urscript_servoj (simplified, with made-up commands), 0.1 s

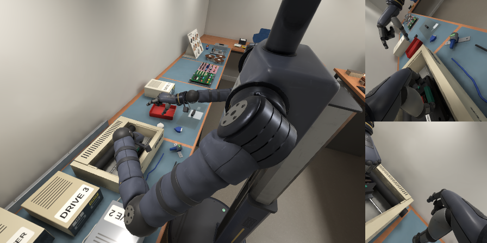R joints -10 42 -19 114 -5 -20 36, 502 -229 180, 56 10 -82, 76 31 57, 60, tips 15 -5 124, 15 98 125, 6 43 74, -10 40 66, -21 39 60. L joints 32 23 -55 87 59 -56 -51, 485 16 91, 18 1 -98, -3 100 0, 23, tips 15 -20 124, 14 -72 125, 6 -44 68, -10 -40 60, -21 -40 54. Torso joints 864. Base. Camera 130 491 764, 21 -74 -63, -93 -35 10
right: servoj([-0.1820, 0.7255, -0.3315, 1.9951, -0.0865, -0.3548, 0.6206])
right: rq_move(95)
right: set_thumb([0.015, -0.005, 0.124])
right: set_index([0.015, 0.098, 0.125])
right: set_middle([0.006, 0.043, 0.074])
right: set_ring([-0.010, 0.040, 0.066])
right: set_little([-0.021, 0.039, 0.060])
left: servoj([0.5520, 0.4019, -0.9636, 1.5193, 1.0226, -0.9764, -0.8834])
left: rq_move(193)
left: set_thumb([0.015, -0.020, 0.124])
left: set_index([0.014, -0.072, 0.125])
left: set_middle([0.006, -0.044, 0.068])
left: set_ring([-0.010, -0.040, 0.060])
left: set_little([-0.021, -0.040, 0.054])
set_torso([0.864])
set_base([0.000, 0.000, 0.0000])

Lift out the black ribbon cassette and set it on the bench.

right: rq_move(93)
right: set_index([0.015, 0.099, 0.125])
right: set_middle([0.006, 0.044, 0.073])
right: set_little([-0.021, 0.039, 0.059])
left: rq_move(233)
left: set_thumb([0.016, -0.033, 0.122])
left: set_index([0.016, -0.056, 0.122])
left: set_middle([0.006, -0.044, 0.065])
left: set_ring([-0.010, -0.040, 0.057])
left: set_little([-0.021, -0.041, 0.052])
set_base([0.000, 0.000, -0.0002])
